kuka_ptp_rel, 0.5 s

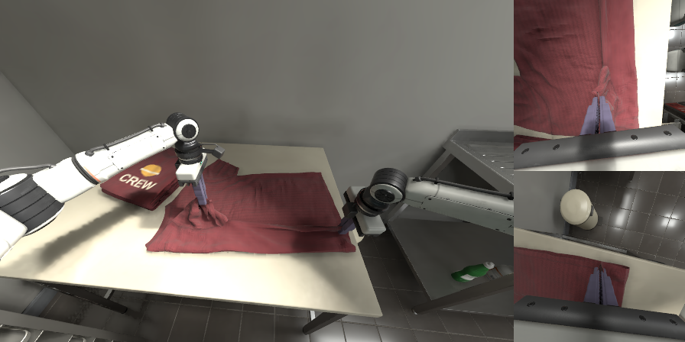R joints 72 60 -91 110 69 -72 -37, 449 -287 30, 15 0 -99, -99 0 -15, 3. L joints 74 31 -74 79 79 -98 136, 519 183 99, -9 0 -100, -100 0 9, 4. Torso joints 404. Base. Head 0 42. Camera 154 0 560, 74 0 -67, 0 -100 0

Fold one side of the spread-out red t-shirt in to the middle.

R: GRIP(0.0)
L: PTP_REL {A1 1.29, A2 5.63, A3 3.13, A4 15.27, A5 2.32, A6 -4.15, A7 9.20}
L: GRIP(0.2)
